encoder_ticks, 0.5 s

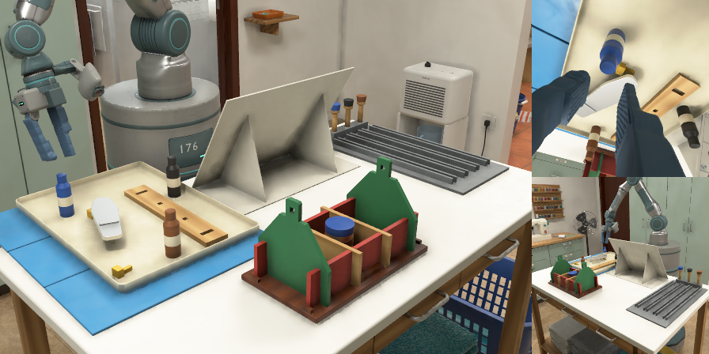R joints 68 26 120 34 37 -111, 281 -400 1017, 33 10 -94, -26 97 1, 33. Torso joints 264. Base. Camera 1523 -845 1513, -71 57 -41, 63 78 -1
2823,2339,3418,2438,2469,782,33,264,0,0,2048

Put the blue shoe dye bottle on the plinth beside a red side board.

2834,2366,3422,2467,2446,741,33,264,0,0,2048
